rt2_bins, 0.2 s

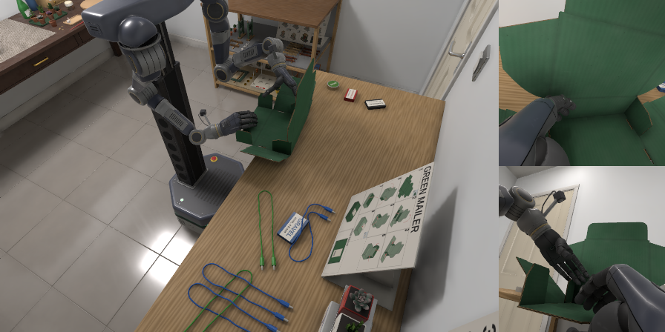R 335 6 6, 53 75 -39, 54 5 84, 31, tips 15 24 124, 21 70 125, 4 70 126, -12 70 122, -28 73 109. L 442 66 89, -1 -76 -65, -99 -9 12, 96, tips 14 28 114, 21 -121 115, 4 -122 116, -13 -120 114, -28 -117 93. Base. Camera 810 -815 848, -33 54 -77, 88 47 -5

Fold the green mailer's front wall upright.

0 128 129 128 128 128 128 172 128 128 128 128 128 128 128 128 128 128 128 128 128 128 128 128 128 128 128 128 128 0 128 128 128 128 128 128 128 128 128 128 127 127 128 128 128 128 128 128
